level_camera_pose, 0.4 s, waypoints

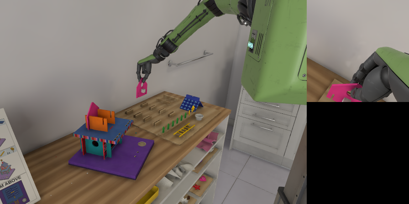R -45 336 1065, -16 98 -14, -83 -6 55, 0, tips 15 39 124, 23 53 126, 7 53 125, -10 42 56. Base. Camera 1439, 1 39 92, 100 -3 0
R489584516484598486417494555000t500500500i500500500m500500500r500500500 B500500500

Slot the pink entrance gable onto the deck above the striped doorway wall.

R466576487484597482411494546000t501511496i499494498m499494497
